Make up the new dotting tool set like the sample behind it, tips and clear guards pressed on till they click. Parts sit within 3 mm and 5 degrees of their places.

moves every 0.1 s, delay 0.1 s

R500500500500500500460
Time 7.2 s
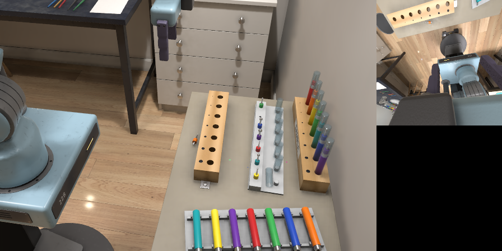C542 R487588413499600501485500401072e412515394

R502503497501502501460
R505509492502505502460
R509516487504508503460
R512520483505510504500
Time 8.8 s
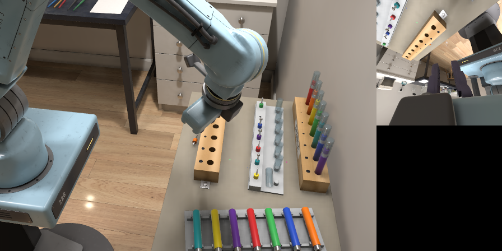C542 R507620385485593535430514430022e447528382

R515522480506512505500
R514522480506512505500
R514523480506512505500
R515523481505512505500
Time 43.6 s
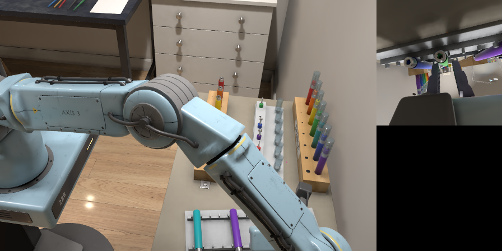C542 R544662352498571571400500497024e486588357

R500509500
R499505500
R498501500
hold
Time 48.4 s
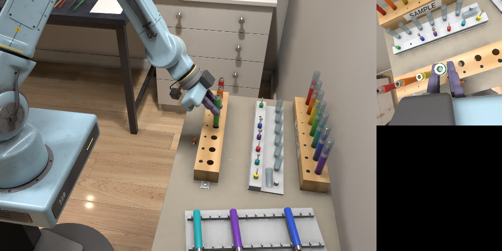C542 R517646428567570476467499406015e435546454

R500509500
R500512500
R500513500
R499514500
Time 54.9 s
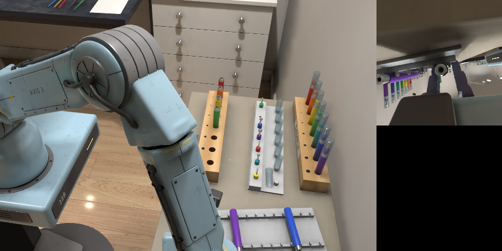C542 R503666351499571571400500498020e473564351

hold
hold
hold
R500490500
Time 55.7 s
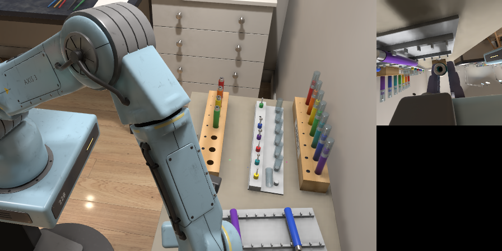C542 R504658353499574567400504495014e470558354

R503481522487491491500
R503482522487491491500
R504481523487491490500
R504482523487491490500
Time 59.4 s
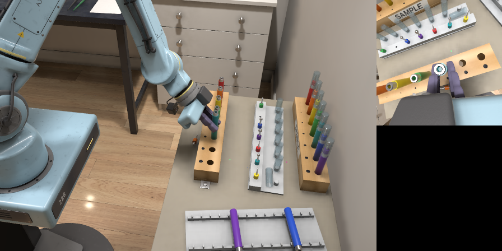C542 R515651417567570477467500405014e444543442

R500511500
R500508500
hold
R500501500
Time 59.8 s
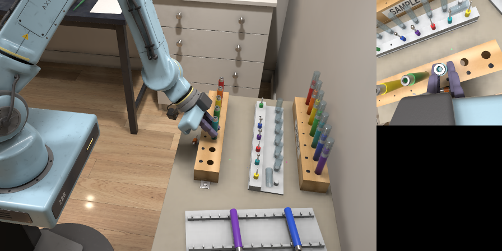C542 R515655417567570477467500405014e448546444

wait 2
R500500501501500500510
R501500502501500500509
R501500501500500500500
R500500501
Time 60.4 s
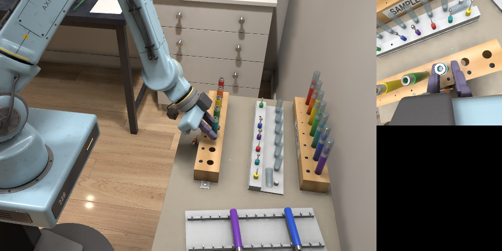C542 R515655417567571477467501406023e448546443

hold
hold
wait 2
R493493502
R486485505
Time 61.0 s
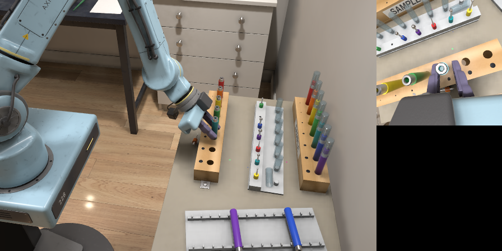C542 R515655417567571477467500405023e448546444

R478476508
R474471508
R476469502503503502500
R484472494507506505500
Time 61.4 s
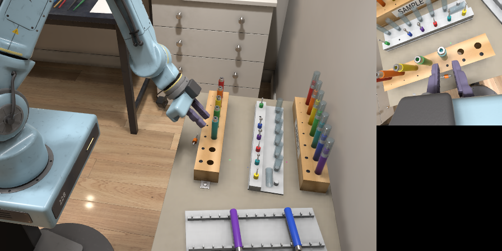C542 R506645420567571477467501405023e435538444

R499482483510508507500
R512493475511510508500
R520500471512511509500
R521503471513510509500
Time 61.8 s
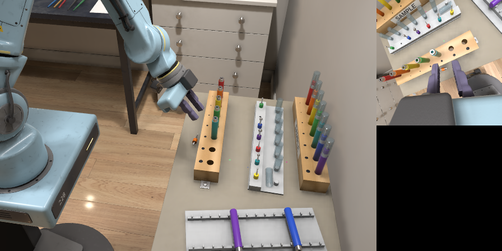C542 R506637413556581481454511412023e433529430

R521505471513510508500
R521506472512510508500
R520507473512510508500
R520509473513510509500
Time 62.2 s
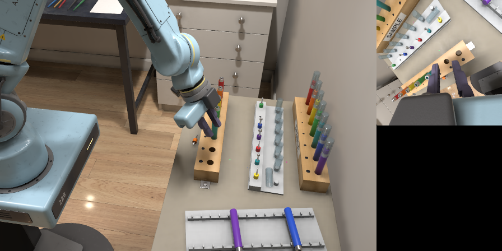C542 R515640400543590490439521423023e446530414

R521511471513510509500e529513475
R521512472513510509500
R520511473513510508500
R521511472513510508500
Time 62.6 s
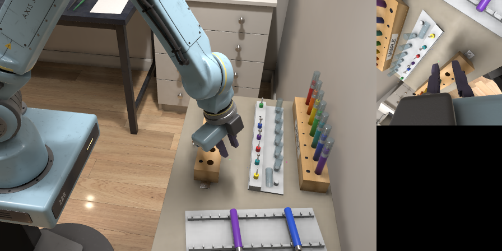C542 R523644390532595501427525437023e455535406

R521511472513510509500
R520511473512510509500
R520511472513511509500
R521511473513511509500
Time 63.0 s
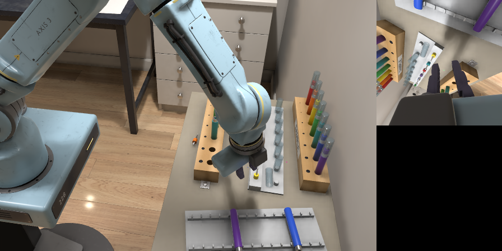C542 R533649376519597518414525456023e470547392

R521511472513510508500
R521510473513510508500
R521510473513510508500
R521510473513511508500
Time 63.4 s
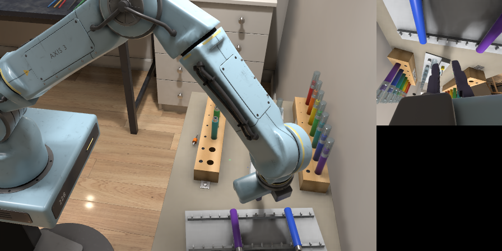C542 R541653365512594532406521473023e478558382

R521509474512510508500
R520509475512509508500
R516508480510508506500
R510505486506506504500
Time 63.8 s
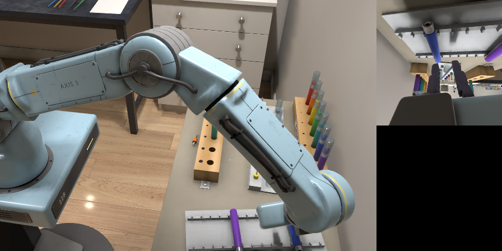C542 R551658353506587550401511493023e486580365

R505501495503503502500
R502501498
hold
hold
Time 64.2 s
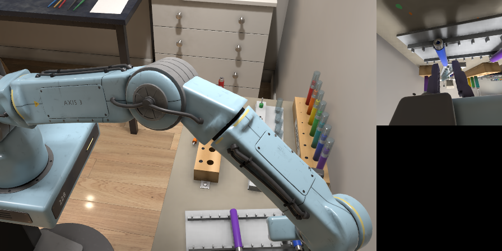C542 R553658350505585553400508497023e487583362

R501505501
R502511501
R502513501
R502512500
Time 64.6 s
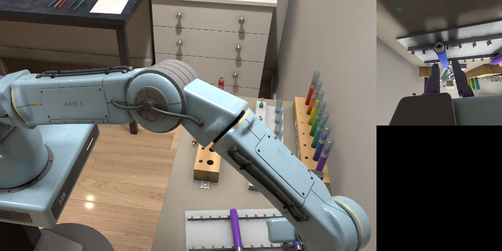C542 R554661350506585553400509497023e487585362

R501510500
R501509500
R499505500
hold
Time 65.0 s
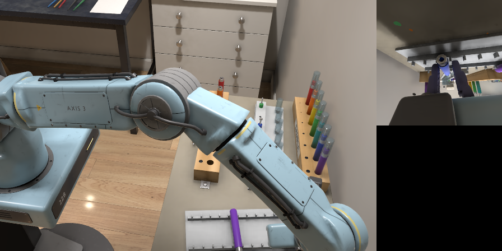C542 R554666351506585553400509497023e488588362

R499500500
hold
R500500500500500500477
hold
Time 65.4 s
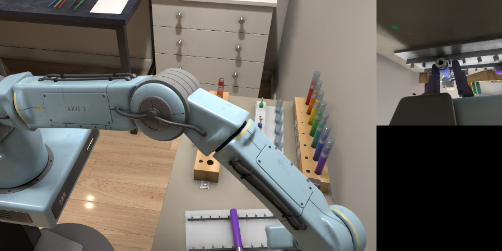C542 R554666350506585553400509497023e488588362

hold
hold
hold
hold
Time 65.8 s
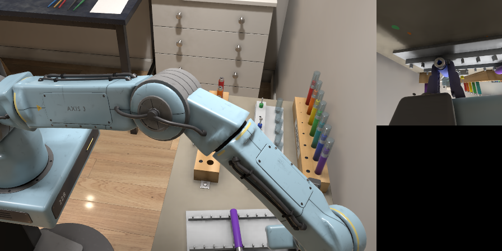C542 R554666350506585553400509497015e488588362

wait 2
R499491500
R498481501499500499500
R494475506495497497500
R490476512491494495500
